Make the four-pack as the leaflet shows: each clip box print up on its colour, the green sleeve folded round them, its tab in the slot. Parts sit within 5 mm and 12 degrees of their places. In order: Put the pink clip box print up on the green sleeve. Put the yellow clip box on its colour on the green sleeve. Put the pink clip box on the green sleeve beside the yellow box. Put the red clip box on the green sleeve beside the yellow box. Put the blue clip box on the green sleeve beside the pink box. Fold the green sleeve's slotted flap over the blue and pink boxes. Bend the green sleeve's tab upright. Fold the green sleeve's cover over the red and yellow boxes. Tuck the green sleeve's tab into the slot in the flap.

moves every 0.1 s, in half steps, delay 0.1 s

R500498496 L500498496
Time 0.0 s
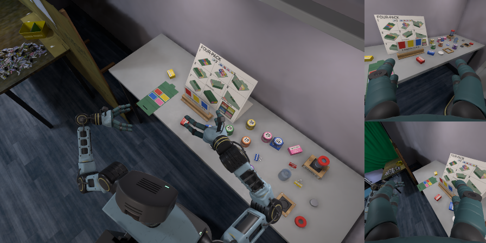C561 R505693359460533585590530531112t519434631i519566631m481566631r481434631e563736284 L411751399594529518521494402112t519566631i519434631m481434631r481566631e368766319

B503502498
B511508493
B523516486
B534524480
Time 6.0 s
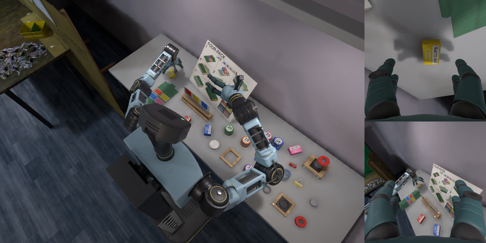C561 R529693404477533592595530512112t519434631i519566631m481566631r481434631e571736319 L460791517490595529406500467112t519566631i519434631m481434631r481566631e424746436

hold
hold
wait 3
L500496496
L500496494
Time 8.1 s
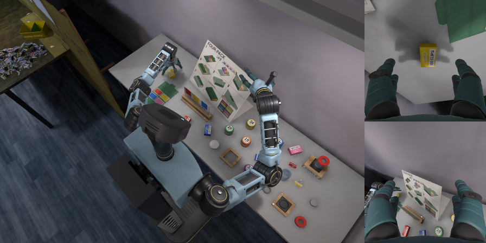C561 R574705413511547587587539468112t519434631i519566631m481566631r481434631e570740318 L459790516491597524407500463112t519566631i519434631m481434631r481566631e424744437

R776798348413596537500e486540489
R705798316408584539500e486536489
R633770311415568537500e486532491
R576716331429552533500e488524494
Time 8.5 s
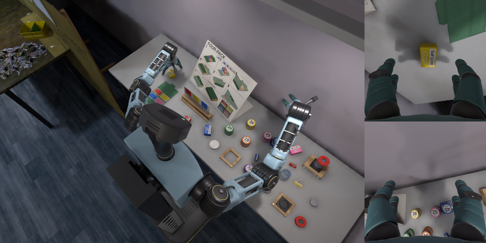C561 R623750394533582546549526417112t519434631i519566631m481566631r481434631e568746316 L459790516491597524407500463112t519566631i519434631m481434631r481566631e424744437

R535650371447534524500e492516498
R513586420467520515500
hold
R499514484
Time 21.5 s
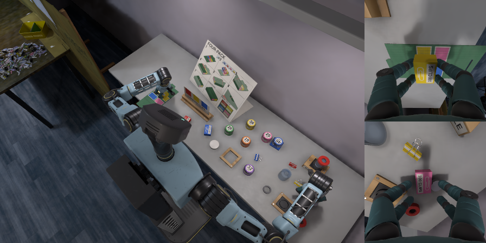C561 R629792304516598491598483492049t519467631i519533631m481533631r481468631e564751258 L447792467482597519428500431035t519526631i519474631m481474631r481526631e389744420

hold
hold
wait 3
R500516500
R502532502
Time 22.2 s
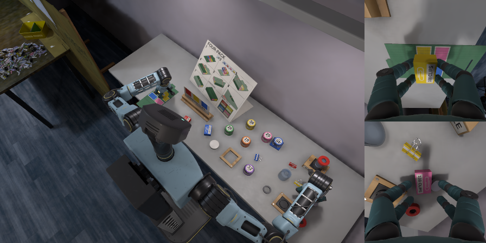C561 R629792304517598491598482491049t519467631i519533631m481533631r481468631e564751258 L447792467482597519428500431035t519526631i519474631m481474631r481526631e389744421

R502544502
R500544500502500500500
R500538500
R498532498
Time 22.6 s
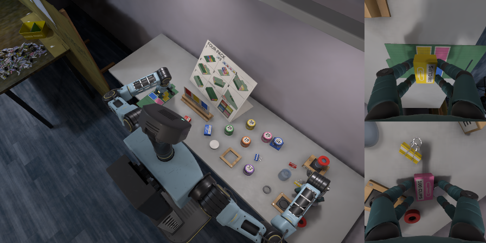C561 R630799305516598491598483491049t519467631i519533631m481533631r481468631e564753259 L447792467482597519428500431035t519526631i519474631m481474631r481526631e389744421

hold
hold
hold
Rt500506500i500494500m500494500r500505500
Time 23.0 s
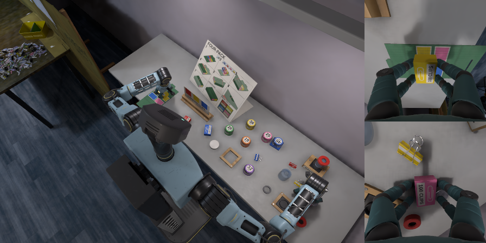C561 R630802304517598492598483491049t519467631i519533631m481533631r481468631e563754259 L447792467482597519428500431035t519526631i519474631m481474631r481526631e389744420

Rt500510500i500490500m500490500
Rt500505500i500495500m500495500r500505500
Rt500505500i500495500m500495500r500505500
Rt500499500i500501500m500494500r500505500
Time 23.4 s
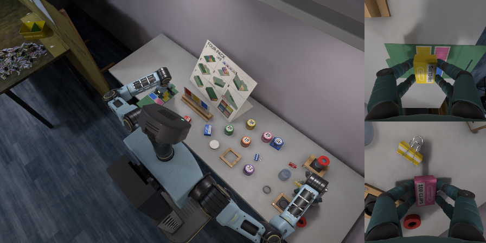C561 R630802304517598492598482491038t519473631i519528631m481529631r481473631e563754259 L447792467482597519428500431035t519526631i519474631m481474631r481526631e389744420

Rr500505500
Rt500503499i500495499m500495499r500503499
Rt500507499i500489498m500490498r500508498
Rt500510498i500484496m500485496r500513496
Rm500485496r500513496
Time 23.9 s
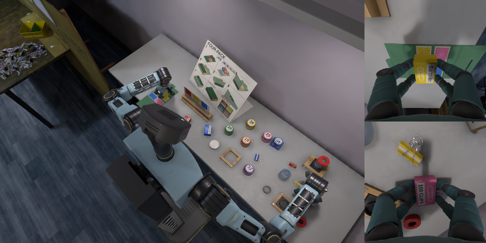C561 R630802304517598492598482491037t519474631i519527631m481528631r481474631e563754259 L447792467482597519428500431035t519526631i519474631m481474631r481526631e389744421

hold
hold
R498484500 L500516502
R498464498 L502532504500502500500
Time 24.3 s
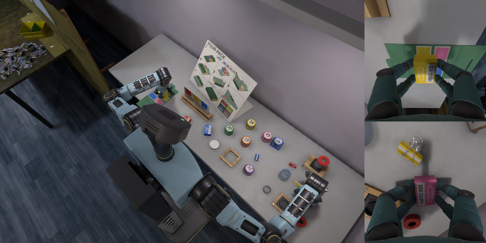C561 R630802304517598492598482491036t519475631i519526631m481527631r481475631e563754259 L447792467482597519428500431035t519526631i519474631m481474631r481526631e389744421

R500434498 L502546506
R500414498 L500546502
R498406498 L500540500
R498412498 L498532498t500494499i500510498m500511497r500490498
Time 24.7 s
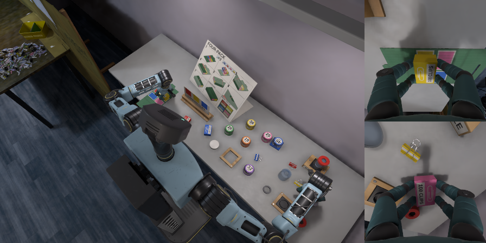C561 R630792304517598492598483491035t519474631i519526631m481527631r481475631e564752259 L447799468482597519427500431035t519526631i519474631m481474631r481526631e390745420

R498438498 Lt500498499i500503499m500504499r500496499
R498464498 L498510498t500501500i500499500m500499500r500501500
Lt500503500i500497500m500497500r500503500
Lt500505500i500495500m500495500r500505500
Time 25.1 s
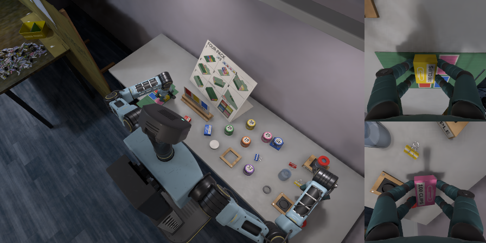C561 R630783304517598492598483491035t519474631i519526631m481527631r481475631e566749259 L447802468482597519427500432038t519527631i519473631m481473631r481527631e390746420

Lt500506500i500495500m500494500r500506500
Lt500503500m500496500r500504500
Li500498500r500502500
hold
hold
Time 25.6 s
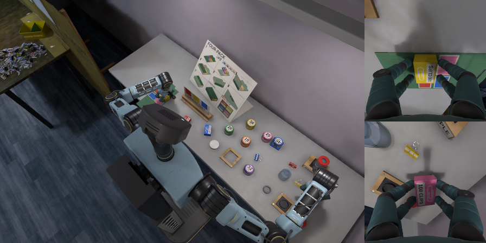C561 R630782304517598492598483491035t519474631i519526631m481527631r481475631e566749259 L448802467482597519427500432047t519532631i519468631m481468631r481532631e390746420

hold
hold
L498500502
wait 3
L498472498
L498444498
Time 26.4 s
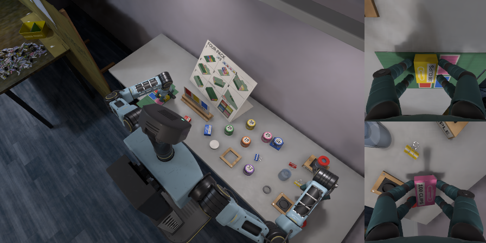C561 R630782304517598492598483491035t519474631i519526631m481527631r481475631e566749259 L448802468482597519427500432047t519532631i519468631m481468631r481532631e390746420

L498416498
L496406498e493460516
L496412500e493450520
L498430498e495456518
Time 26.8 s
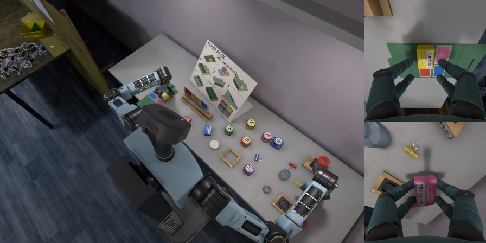C561 R630782304517598492598483491035t519474631i519526631m481527631r481475631e566749259 L447790468482597519427500432047t519532631i519468631m481468631r481532631e390743421

L498456498
L498476498
hold
hold
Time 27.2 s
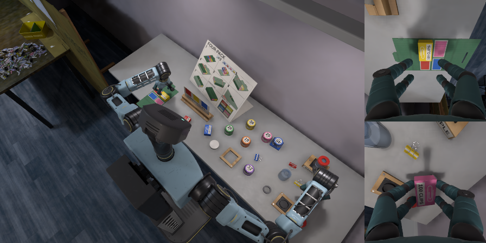C561 R630783304517598492598483491035t519474631i519526631m481527631r481475631e566749259 L447783468482597519427500432047t519532631i519468631m481468631r481532631e389738423

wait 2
R498496498 L498498498
R498488500e502490504 L498488498e500486502
R498474500e502476504 L498474498e500472502
R498458500e502460504 L498458498e500458502
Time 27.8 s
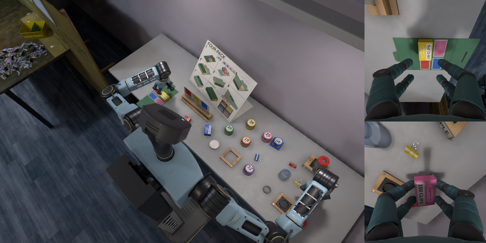C561 R630782304517598492598483491035t519474631i519526631m481527631r481475631e566748259 L447782468482597519427500432047t519532631i519468631m481468631r481532631e389737423

R498444498e502450502 L498446500e502448502
R498434498e504444504 L498436500e502444502
R498436498e502442502 L498436500e502442502
R498436498e502440502 L498436498e500440502
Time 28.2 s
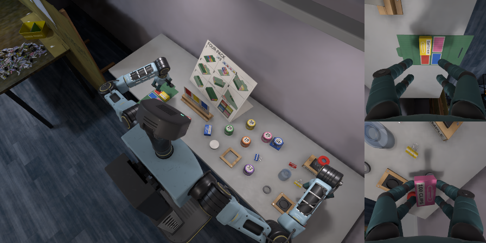C561 R630773304517598492598483491035t519474631i519526631m481527631r481475631e566741259 L447773468482597519427500432047t519532631i519468631m481468631r481532631e389730424

R498440498e502442502 L498440498e500440502
R498444498e502444502 L498444498e500442500
R498444498e502444502 L498444498e500444500
R498444498e502444502 L498444498e500444500
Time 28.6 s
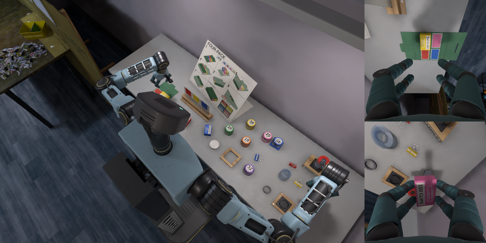C561 R630763304517598492598483491035t519474631i519526631m481527631r481475631e567732259 L448764468482597519427500432047t519532631i519468631m481468631r481532631e389721424

R498444500e502444502 L498444498e500442500
R498444500e502444502 L498444500e500442500
R498442498e502444504 L498442500e500442502
R498442498e502444502 L496442500e500442500
